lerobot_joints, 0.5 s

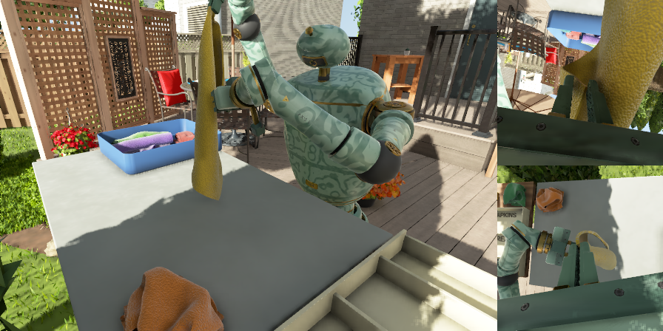R joints 165 2 -95 39 -103 124 -13, 560 -32 1310, 50 21 -84, 27 -96 -8, 3. L joints 102 26 -53 85 149 -87 -15, 556 -8 1076, -18 -89 -41, 98 -20 0, 19. Torso joints 150. Base. Camera 975 620 1232, -58 -72 -39, -78 62 1
{"right_j1.pos": 165.4, "right_j2.pos": 2.3, "right_j3.pos": -95.4, "right_j4.pos": 39.5, "right_j5.pos": -103.2, "right_j6.pos": 123.7, "right_j7.pos": -12.8, "right_grip.pos": 2, "left_j1.pos": 101.7, "left_j2.pos": 26.0, "left_j3.pos": -52.7, "left_j4.pos": 84.8, "left_j5.pos": 149.3, "left_j6.pos": -87.0, "left_j7.pos": -15.1, "left_grip.pos": 17, "t1.pos": 150.4, "forward.pos": 0.0, "left.pos": 0.0, "turn_left.pos": 0.0}

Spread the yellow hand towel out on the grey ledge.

{"right_j1.pos": 165.4, "right_j2.pos": 2.4, "right_j3.pos": -95.4, "right_j4.pos": 39.5, "right_j5.pos": -103.2, "right_j6.pos": 123.6, "right_j7.pos": -12.8, "right_grip.pos": 0, "left_j1.pos": 101.7, "left_j2.pos": 25.9, "left_j3.pos": -52.7, "left_j4.pos": 84.7, "left_j5.pos": 149.3, "left_j6.pos": -87.1, "left_j7.pos": -15.2, "left_grip.pos": 8, "t1.pos": 150.4, "forward.pos": 0.0, "left.pos": -0.1, "turn_left.pos": 0.0}
